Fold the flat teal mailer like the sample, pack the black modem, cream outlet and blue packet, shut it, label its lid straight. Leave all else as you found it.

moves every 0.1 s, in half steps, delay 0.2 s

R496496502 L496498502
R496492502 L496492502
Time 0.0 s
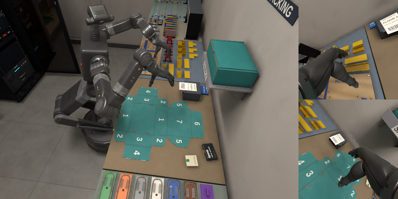C546 R520664437500600500597500523096t515488623i521606624m504606625r487607622l472604602e451667395 L528681529500600500403500477096t515512623i521394624m504394625r487393622l472396602e480646598

R496482502e497488499 L496482502e501504493
R495470502499500498500e490472498 L496468502499500498500e500500489
R495458502e485454496 L496458500e495492489
R495452502e479438496 L494450501e492480486
R496440502e473420494 L496444502e491472484
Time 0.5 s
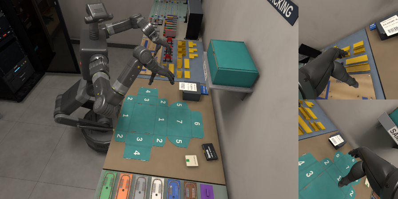C546 R519659437500600500597500523096t515488623i521606624m504606625r487607622l472604602e449661394 L528675529500600500403500477096t515512623i521394624m504394625r487393622l472396602e480645597

R498440501e472416495 L497444503e491470484
R501448502e474424496 L499450503e490468487
R499450503e477430497 L498450501e490466487
R499452503e479434498 L498452501e490466487
R499452503e481434497 L499454503e493466488
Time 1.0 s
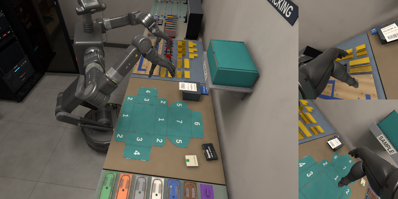C546 R519645437500600500597500523096t515488623i521606624m504606625r487607622l472604602e442639393 L527661529500600500403500477096t515512623i521394624m504394625r487393622l472396602e477637595

R499452503e482436499 L499454503e491466489
R499452503e485438500 L499456503e493468488
R501458502e487446499 L499460503e493470490
R501458502e489448500 L499460503e495470489
R501462502e491452500 L501462502e495474489
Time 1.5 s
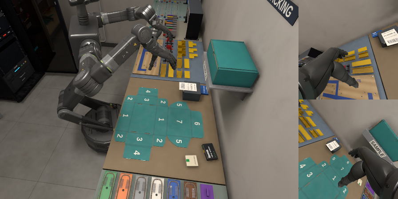C546 R519634437500600500597500523096t515488623i521606624m504606625r487607622l472604602e438622393 L527650529500600500403500477096t515512623i521394624m504394625r487393622l472396602e475629593

R499458503e491450500 L499460503e497472488
R499458503e493452499 L499460503e497472488
R499456503e494448501 L498458501e496472486
R499456503e496450500 L499456503e498472486
R500460504e497456499 L499462503e498476486
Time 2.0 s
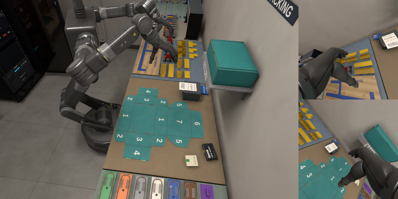C546 R519624437500600500597500523096t515488623i521606624m504606625r487607622l472604602e435608393 L528640529500600500403500477096t515512623i521394624m504394625r487393622l472396602e474622591

R499468503e499466498 L499470503e499484487
R499482503e499480498 L499482503500500500500e500498485
Re500492500 Le501508487
R499496503
R499494503500500500500
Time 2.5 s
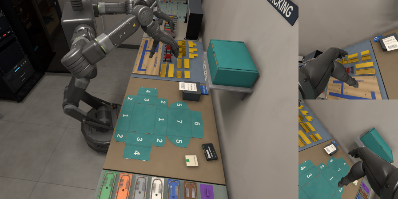C546 R520618437500600500597500523096t515488623i521606624m504606625r487607622l472604602e435599393 L528634529500600500403500477096t515512623i521394624m504394625r487393622l472396602e474620589

hold
hold
R496496502
L498496501 B499498499
B497492495
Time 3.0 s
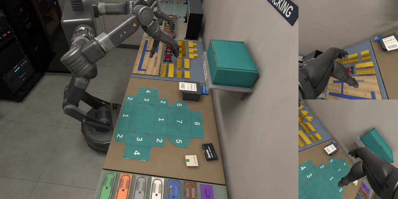C546 R520617437500600500597500523096t515488623i521606624m504606625r487607622l472604602e435599393 L528634529500600500403500477096t515512623i521394624m504394625r487393622l472396602e474620588

B493484490
B490477486
L494496492 B487471483
B485464479
B482459475
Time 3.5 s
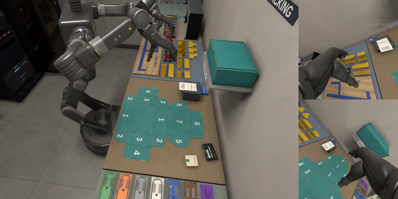C546 R514617422500600500598500519096t515488623i521606624m504606625r487607622l472604602e427600382 L526634514500600500402500481096t515512623i521394624m504394625r487393622l472396602e474620575

B480455472
B478451470
B477449469
B476448468
B476446467
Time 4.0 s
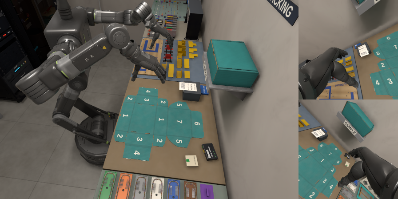C546 R497617383500600500600500508096t515488623i521606624m504606625r487607622l472604602e406599353 L518634473500600500400500492096t515512623i521394624m504394625r487393622l472396602e473620540

B476447468
B477448468
B477449469
B479453471
B482458474
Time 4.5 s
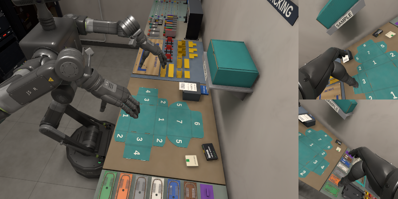C546 R471617341500600500600500496096t515488623i521606624m504606625r487607622l472604602e377599323 L504634428500600500400500504096t515512623i521394624m504394625r487393622l472396602e468620500

B484462477
B486468481
B489475485
B492482489
B495488493
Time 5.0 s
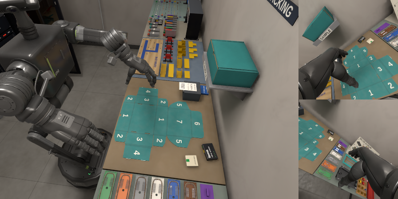C546 R451617315500600500599500487096t515488623i521606624m504606625r487607622l472604602e356598305 L491634398500600500401500513096t515512623i521394624m504394625r487393622l472396602e461620474

hold
R503498503
hold
hold
hold
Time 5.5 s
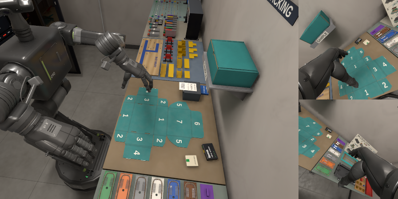C546 R448617312500600500599500486096t515488623i521606624m504606625r487607622l472604602e353598302 L489634395500600500401500514096t515512623i521394624m504394625r487393622l472396602e460620470

hold
hold
hold
hold
L500498504
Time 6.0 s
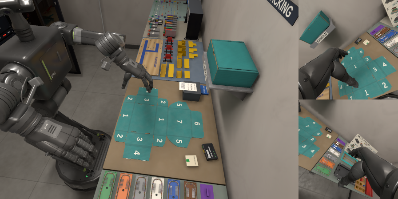C546 R448617311500600500599500486096t515488623i521606624m504606625r487607622l472604602e353599302 L489634394500600500401500514096t515512623i521394624m504394625r487393622l472396602e460620470

R499498503 Lt500503499i500496498m500498499
Lt500511495i500486493m500492496r500495498l500498499
Lt500518489i500481488m500485491r500487492l499493495
Lt500519487i500481487m500485489r500484489l498485488
Lt502513488i500487488m500485488r500485489l498484485
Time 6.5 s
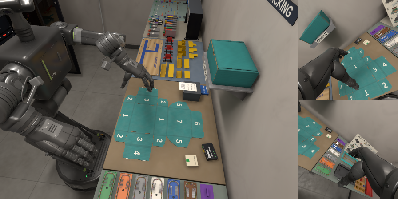C546 R448618311500600500599500486096t515488623i521606624m504606625r487607622l472604602e353599302 L489634394500600500401500514096t515523618i521383619m504385621r487387619l472393601e460620470

Ll499489489
Lt500503496m500494495r500493494
Lt498501499l499496496
hold
Rt500497499i500504498m500502499 Lr500499499l499496495
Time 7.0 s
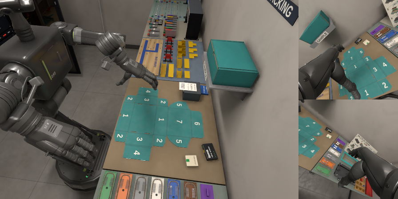C546 R448617312500600500599500486096t515488623i521606624m504606625r487607622l472604602e353599302 L489634394500600500401500514096t516536606i521370607m504370608r487370606l470379588e460620470

Rt499489495i500513494m500508496r500505498l500502499
Rt498482490i500520488m500516490r500512493l499507495
Rt503481486i500520485m500517487r500519487l498515488
Rt503487489i500513489l498516485
Rt501493493i500507492m500509492r500507494l499511489
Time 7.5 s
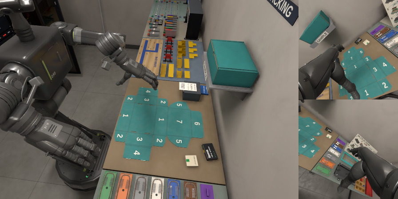C546 R448617311500600500599500486096t515470613i521624615m504621616r487619614l471611597e353599302 L489634394500600500401500514096t515536606i521370607m504369608r487369605l469375583e460620470

Rt497498497i500503496r500506494
Rl499504496
Rt500500499
R500500500l499504495
R504508494502502499500l499503496
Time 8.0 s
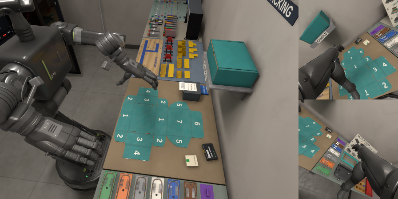C546 R448617311500600500599500486096t514464606i521630607m504630608r487630604l470622587e353599302 L489634394500600500401500514096t515536606i521370607m504369608r487369605l469375583e460620470

R510522483505506498500
R515538476509510496500
R523554468511512495500e512560488
R531568467511512495500
R540584471512512497500
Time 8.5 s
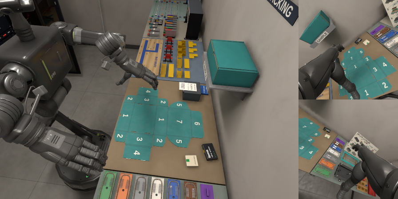C546 R451625306503600506598499480096t515464606i521630607m504630608r487631604l470623586e355607300 L489634394500600500401500514096t515536606i521370607m504369608r487369605l469375583e460620470

R550598484514510498500e538588492
R560612497513508499500e554598498
R576618519513504499500e566602506
R585624539509502500500e572592514
R594622564506498499500e580588523
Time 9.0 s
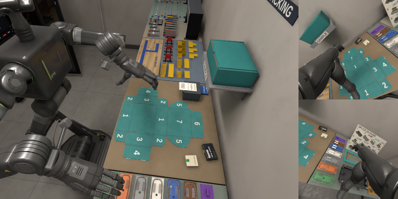C546 R466652304505598518596500473096t515464606i521630607m504630608r487631604l470623585e366630299 L489634394500600500401500514096t515536606i521370607m504369608r487369605l469375583e460620470

R598614588502492499500e586580532
R599604609497488499500e595572541
R598588627494484496500e596562549
R595572640490480493500e597550556
R587554647488478492500e596534558
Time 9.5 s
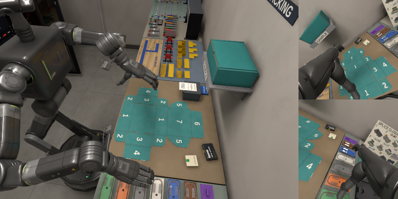C546 R491681327503598520598501480096t515464606i521630607m504630608r487631604l470624585e390650308 L489634394500600500401500514096t515536606i521370607m504369608r487369605l469375583e460620470

R577538650485478491500e590524561
R565524642484478489500e581514560
R554514631486478489500e571508556
R542506615486480489500e559502550 L496498502
R531500595488484488500e548500544
